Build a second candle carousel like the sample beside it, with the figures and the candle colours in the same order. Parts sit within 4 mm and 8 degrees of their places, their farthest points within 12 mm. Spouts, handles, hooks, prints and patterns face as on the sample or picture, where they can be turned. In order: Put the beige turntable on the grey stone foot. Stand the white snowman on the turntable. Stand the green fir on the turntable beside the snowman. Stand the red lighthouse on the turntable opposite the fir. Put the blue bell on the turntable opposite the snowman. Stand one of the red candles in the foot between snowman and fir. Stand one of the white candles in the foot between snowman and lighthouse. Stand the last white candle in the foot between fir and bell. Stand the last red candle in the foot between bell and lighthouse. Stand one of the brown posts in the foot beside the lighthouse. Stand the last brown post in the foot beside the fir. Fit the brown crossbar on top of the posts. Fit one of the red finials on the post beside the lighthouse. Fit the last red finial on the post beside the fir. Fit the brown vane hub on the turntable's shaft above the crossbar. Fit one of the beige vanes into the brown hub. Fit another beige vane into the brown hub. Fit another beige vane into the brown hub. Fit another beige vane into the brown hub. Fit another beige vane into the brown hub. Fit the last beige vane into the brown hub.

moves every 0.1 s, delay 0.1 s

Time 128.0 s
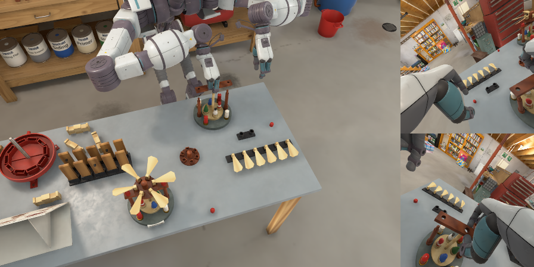C556 R514776497502600494524494403011t525535633i526578635m509555579e402733478 L568761508502600495472505596022t521472653i522413654m509446593e633748617

hold
hold
R500503499500497500500
R501505497500495500500
R500506497
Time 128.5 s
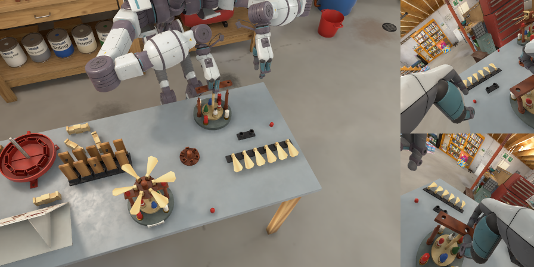C556 R515777496502600494527494404011t525535633i526578635m509555579e401734478 L568761508501600495472505596022t521472653i522413654m509446593e633748617

R500505499
R500504500
R501503500
R500504500
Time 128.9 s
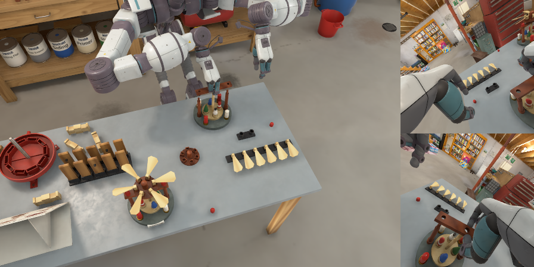C556 R515779496503600494529494404011t525535633i526578635m509555579e400735478 L568761508502600495472505596022t521472653i522413654m509446593e633748617

R500506500
R499509498
R499511497
R499511498
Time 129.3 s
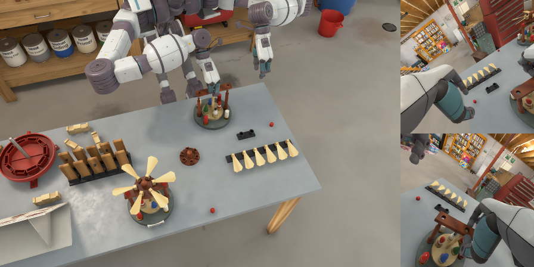C556 R515782495503600494528494404011t525535633i526578635m509555579e400737478 L568761508502600495472505596022t521472653i522413654m509446593e633748617

R500509499
R501505500e500499500
hold
hold
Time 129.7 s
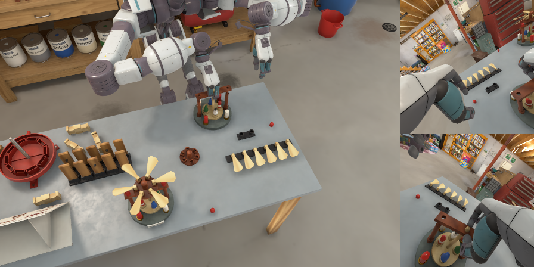C556 R515785495503600494528494404011t525535633i526578635m509555579e399739477 L568761507502600495472505596022t521472653i522413654m509446593e633748617

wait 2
R500500500
R501501501
R501502501
R501502501
R500503500
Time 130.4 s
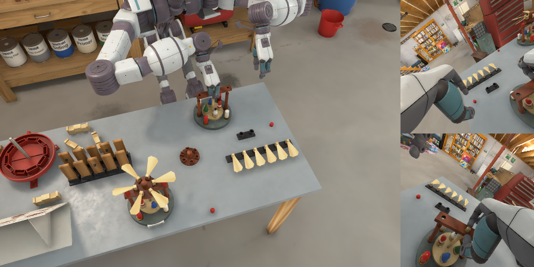C556 R515786495503600494528494404011t525535633i526578635m509555579e400738477 L568761508502600495472505596022t521472653i522413654m509446593e633748617

R500504500
R500504500
R500503500
R500503500
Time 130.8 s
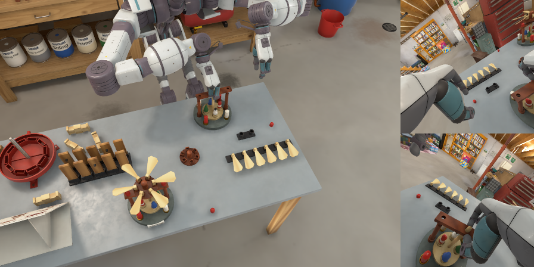C556 R515787496503600494528494404011t525535633i526578635m509555579e400739477 L568761508502600495472505596022t521472653i522413654m509446593e633748617

R500504500
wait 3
R500504500
hold
hold
R500502500
R500501499
R499501498
R499501498
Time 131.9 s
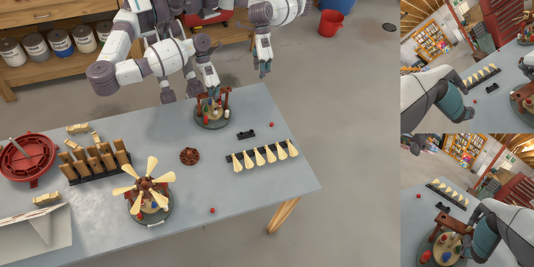C556 R515787495503600494528494404011t525535633i526578635m509555579e400740477 L568761508502600495472505596022t521472653i522413654m509446593e633748617

R499501498
hold
R500502499
R500504499500500499500
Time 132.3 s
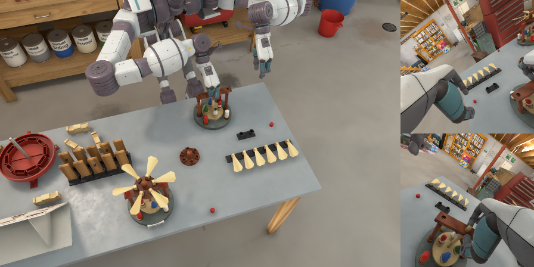C556 R515787495503600494528494404011t525535633i526578635m509555579e399740477 L568761508502600495472505596022t521472653i522413654m509446593e633748617

R500505499
R499506500
R500507500501500499500
R500508500
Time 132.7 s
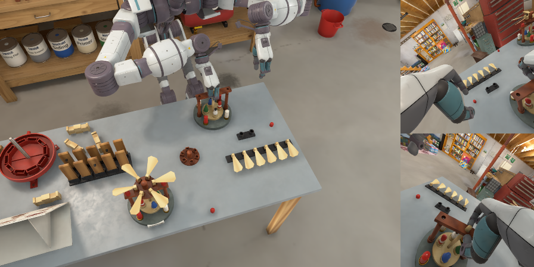C556 R515787495504600494528493404011t525535632i526578635m509555579e399740477 L567761508502600495472505596022t521472653i522413654m509446593e633748617

R500508499
hold
Rt500508498m500501500
hold
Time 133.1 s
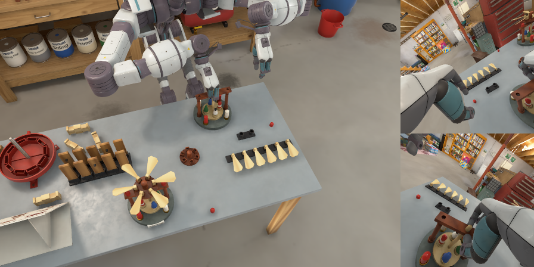C556 R515788495505600495528493404011t525536632i526578635m509555579e398741478 L567761508502600495472505596022t521472653i522413654m509446593e633748617

hold
R500504500
R500503500
R500503500
hold
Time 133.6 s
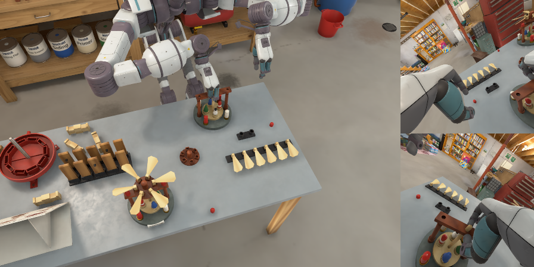C556 R515788495505600495528494404011t525536632i526578635m509556579e398741478 L568761508502600495472505596022t521472653i522413654m509446593e633748617

R500503499
hold
R500504500500500499500
R500506500
R499507500499500499500
R499508500499500499500
R500509500500500498500
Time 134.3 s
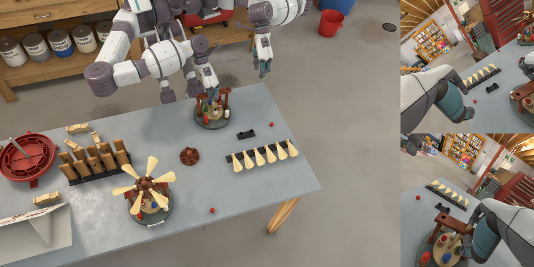C556 R514788495506600494528492404011t525536632i526578635m509556579e397742478 L567761508502600495472505596022t521472653i522413654m509446593e633748617

R500509499
hold
hold
R500508500
hold
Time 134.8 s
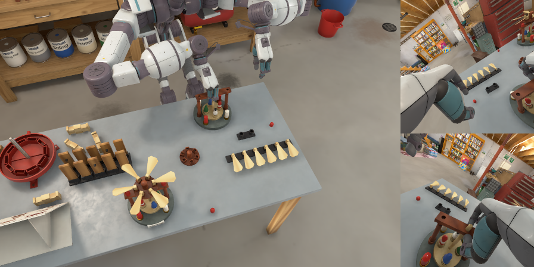C556 R515789495508599494528492404011t524536632i526578634m509556579e396743478 L567761508502600495472505596022t521472653i522413654m509446593e633748617

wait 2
R500505500
R499503499
R498503499e496497500
R496504499
hold
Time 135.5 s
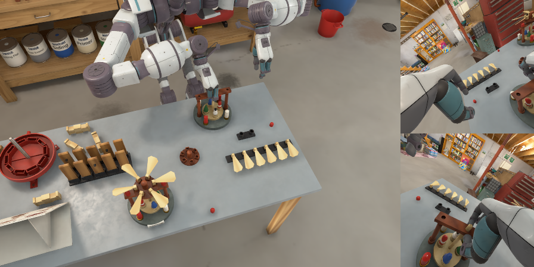C556 R514789495508599494528492404011t525536632i526578634m509556579e396742478 L568761508502600495472505596022t521472653i522413654m509446593e633748617

hold
R500501500500500499500
R500502500
R500503500500500498500
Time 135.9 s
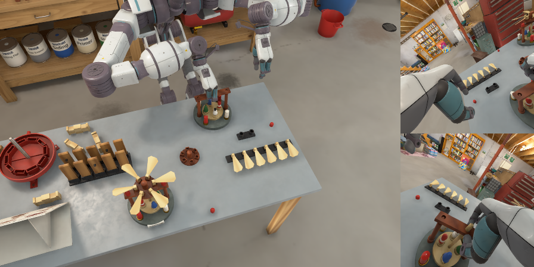C556 R514790495508599494528492404011t524535633i526578635m509556579e395742478 L568761507502600495472505596022t521472653i522413654m509446593e633748617

R500504500500500498500
R500504500499500498500
R499503500499499498500
hold
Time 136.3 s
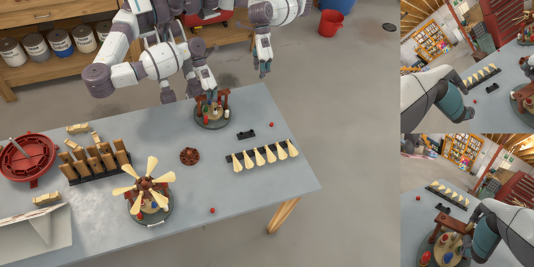C556 R514791495511599494528491404011t524536633i526578635m509556579e394744478 L568761508502600495472505596022t521472653i522413654m509446593e633748617

R499502500
hold
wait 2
R500503501502501500500
R501505502503502500500
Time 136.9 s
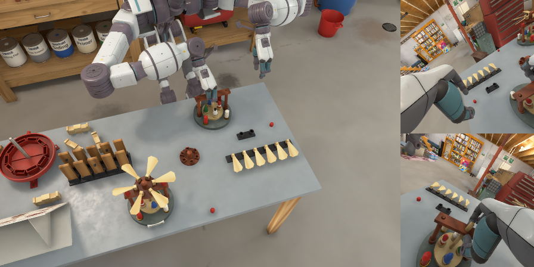C556 R514791495512599493528490405011t524536633i526578635m509556579e393744478 L568761508502600495472505596022t521472653i522413654m509446593e633748617

R502507503502502500500
R502509504501502500500
R502509503
R501510502
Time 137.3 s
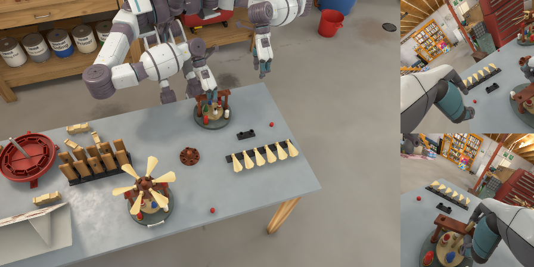C556 R514792496512599495526492404011t524536633i526578634m509556579e395745478 L567761508502600495472505596022t521472653i522413654m509446593e633748617

R500507500
R500503500
hold
hold
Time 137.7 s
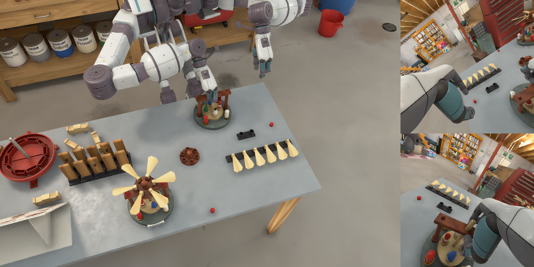C556 R515793496512599496525493404011t524536633i526578634m509556579e395746478 L567761508502600495472505596022t521472653i522413654m509446593e633748617

hold
R500502500t500504499i501495499
Rt500499500i500499500
R500501500i500501500
hold
Rt500499500i500501500
R500499500t500498500
R502488500t500494502i499505500m500500501e502489500
R506477502500500501500t500492502i499508500m500499506
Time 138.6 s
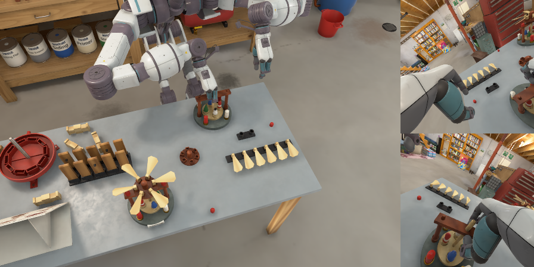C556 R515793496512599496525493404014t524533633i526580635m509556579e395746478 L568761508502600495472505596022t521472653i522413654m509446593e633748617

R515472505499499503500t500496500m500498509
R523478508499498505500t500500499i499503500m500498509
R528490509499498506500m500500507
R527503508499499506500i500499500m500500505e540493497
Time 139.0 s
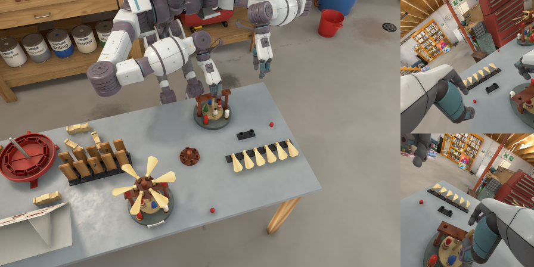C556 R520784498509599495527493404023t524528634i525588635m509554587e403739477 L567761508502600495472505596022t521472653i522413654m509446593e633748617

R520508506499499504500m500501504e530495499
R512507504499499502500e518497500
Rm500500501e507501500
hold
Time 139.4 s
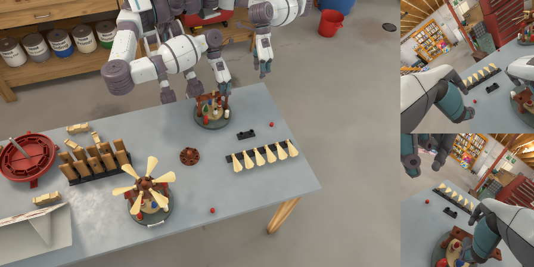C556 R528785500502600494529494404021t524529633i525587635m509555592e416737476 L568762507502600495472505596022t521472653i522413654m509446593e633748617

R500500500500500500500
hold
hold
hold
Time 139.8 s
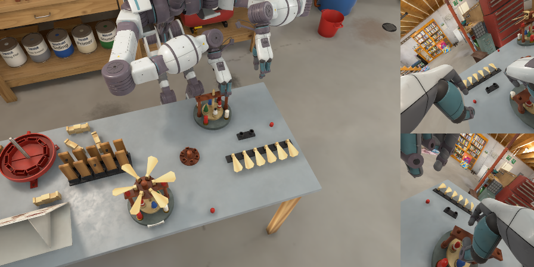C556 R528786501502600494529493404021t524529633i525587635m509554593e417737476 L567761507502600495472505596022t521472653i522413654m509446593e633748617

hold
Rt500502500i500499500
Rt500505500i500495500
hold
Ri500495500
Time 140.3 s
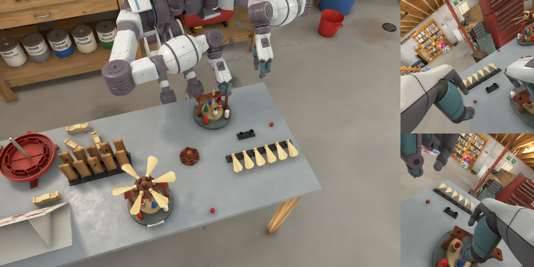C556 R528786501502600494529493404017t524532633i525584635m509554593e417737476 L568761508502600495472505596022t521472653i522413654m509446593e633748617

Rt500502500i500495500
hold
Rt500502500i500495500
Rt500503500i500495500
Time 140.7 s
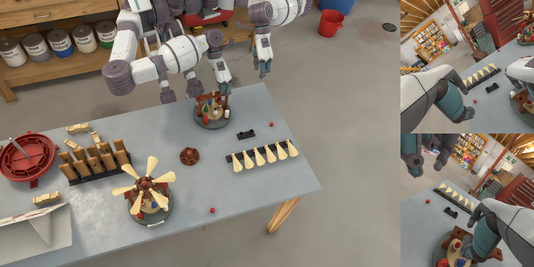C556 R528786501502600494529493404011t524535633i526579635m509554593e417737476 L568761508502600495472505596022t521472653i522413654m509446593e633748617

Rt500503500
Rt500503500i500495500
Rt500503500i500495500
Rt500504500
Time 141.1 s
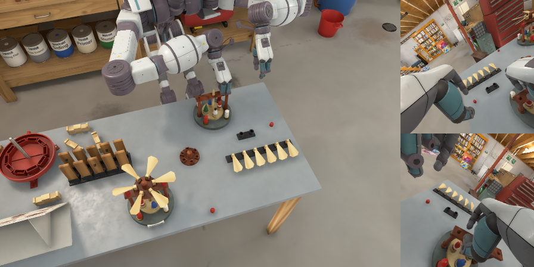C556 R528786501502600494529493404005t524538633i527573635m509554593e417737476 L568761508502600495472505596022t521472653i522413654m509446593e633748617

Rt500504500i500495500
R501501500t500504500i500495500
R501503501t500504500i500495500
R500506501t500505500i500497500
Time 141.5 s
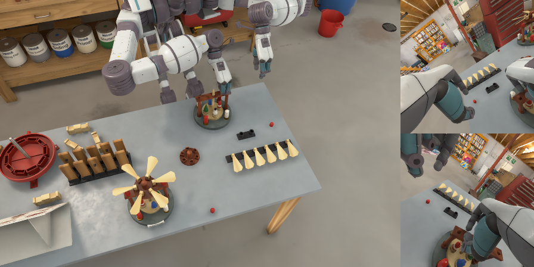C556 R528786501502600494529493404000t524543634i527567636m509554593e417738476 L568761508502600495472505596022t521472653i522413654m509446593e633748617

R500510500t500505500i500498500
R500515500t500505500
R500518500t500505500
R500518500t500500499
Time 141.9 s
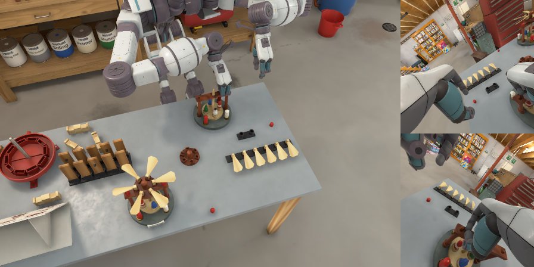C556 R529790501503600494529493404000t524548633i528565635m509554593e417740476 L567761508502600495472505596022t521472653i522413654m509446593e633748617

R499518499t501502499i501496499m500500499
R499516498500500501500t501505498i501493498m500499496
R500509498t501507498i501492498e501500500
R500502499i501493498m500500496e501496500
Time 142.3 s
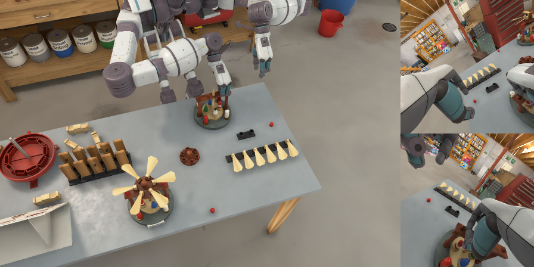C556 R529790501504600493529492404000t524549631i528564633m509554590e417741476 L567761508502600495472505596022t521472653i522413654m509446593e633748617

R500497499m500500496e500494500
R499492499m500500496
R499489500m500500496
R499489500m500500496
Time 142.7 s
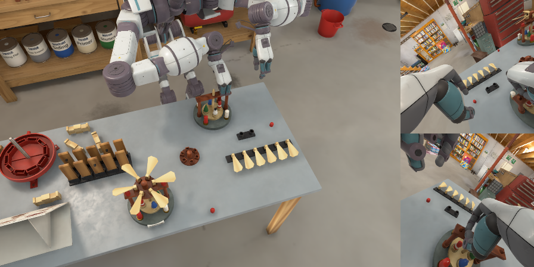C556 R528788501503600494529493404000t524549632i528563634m509554585e417739476 L568761507501600495472505596022t521472653i522413654m509446593e633748617

R500494500t501508497m500500496
Rm500500496
R501500500m500501497
hold
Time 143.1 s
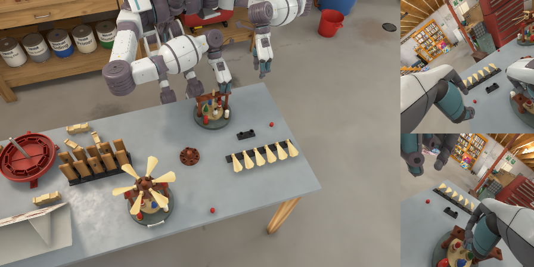C556 R528786501503600493529493404000t524549633i528564634m509554581e417738476 L568761508502600495472505596022t521472653i522413654m509446593e633748617

Rt501506497i501495497m500501498
R498494500t500501499i501500500m500501497
R497485499t500500499i500501500m500501500e494484501
R490479497m500500504e485471503
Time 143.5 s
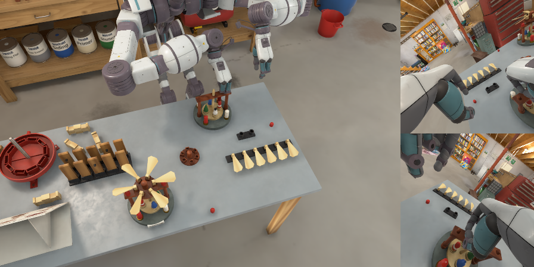C556 R528785501503600493529493404000t524549633i529564635m509555578e417738476 L568761508502600495472505596022t521472653i522413654m509446593e633748617

R480478494m500499506e474472505
R470484491m500499505e464483505
R466491489e457495504
R465502488t501501500m500500502e459504505
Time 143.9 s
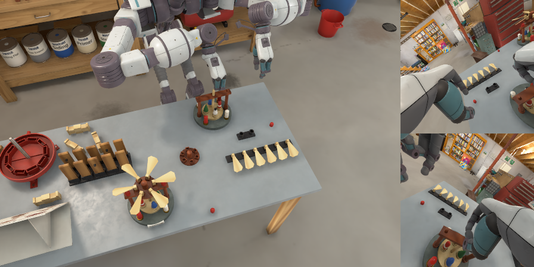C556 R520777498503600493529493404000t523548632i528565635m509554583e408728478 L568761508501600495472505596022t521472653i522413654m509446593e633748617

R468513489e461512504
R474519491i500499500e467515504
R479520494e475513504
R485515495500500500500
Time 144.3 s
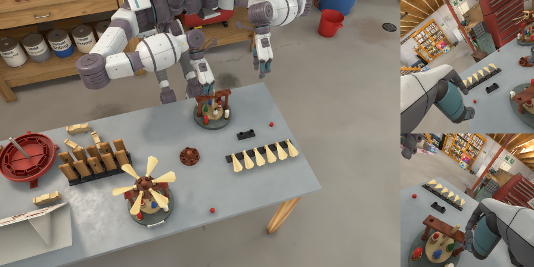C556 R507782494503600493529493405000t524548633i528565635m509554585e392732480 L567761507501600495472505596022t521472653i522413654m509446593e633748617

R491510497
R495507498
R498506499i500498499
R499509500
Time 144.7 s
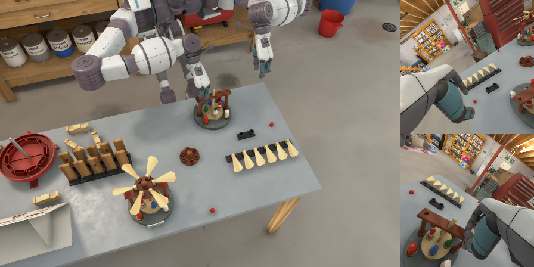C556 R504786493503600493529493405000t524548633i528565635m509554585e386735481 L568761508502600495472505596022t521472653i522413654m509446593e633748617

R500513500
R500517500t500502499
R501518500
R500517501t501505499i501496499e500505499
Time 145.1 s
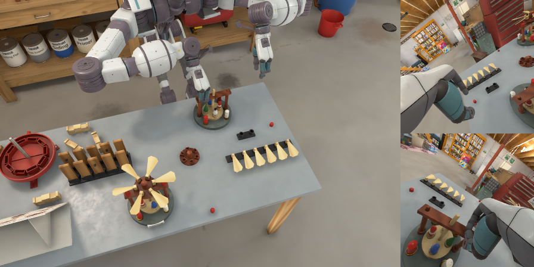C556 R504790493503600493529492405000t524548632i528564634m509554585e386738480 L567761508502600495472505596022t521472653i522413654m509446593e633748617

R500517500t501507498i501493498m500500499e500505499
R500512499t501508498m500500497e500504499
R500505499m500500496e503500500
R500499499
